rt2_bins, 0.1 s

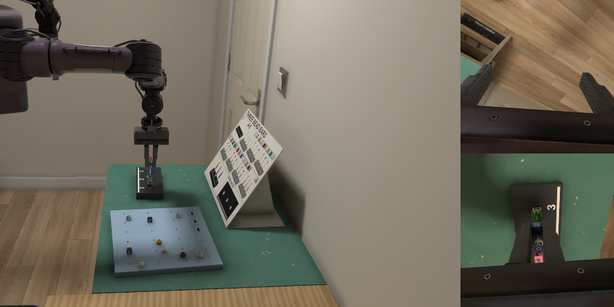R 499 -138 120, 0 0 -100, -91 42 0, 13. L 351 374 320, 0 0 -100, 0 100 0, 110. Base. Camera -267 -1477 764, 59 72 -36, 79 -61 8

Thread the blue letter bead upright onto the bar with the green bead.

0 128 128 121 128 128 128 255 128 128 128 128 128 128 0 128 128 128
